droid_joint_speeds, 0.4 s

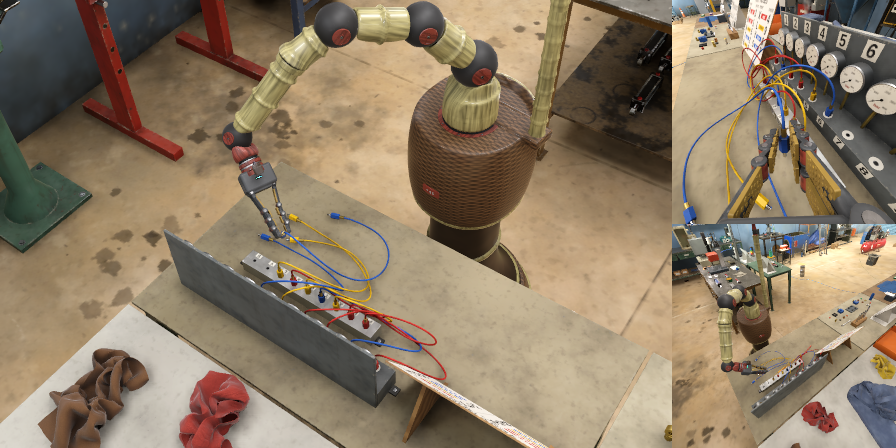R joints 32 43 24 74 55 71 42, 666 -149 158, 23 77 -60, 95 -30 -2, 17. Torso joints 277. Base. Camera 1506 978 1792, -44 -48 -76, -69 72 -6

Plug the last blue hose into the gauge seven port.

[0.11, 0.28, 0.16, -0.13, 1.27, 0.08, -0.29, 1.00, 0.000, 0.000, 0.000, 0.000]
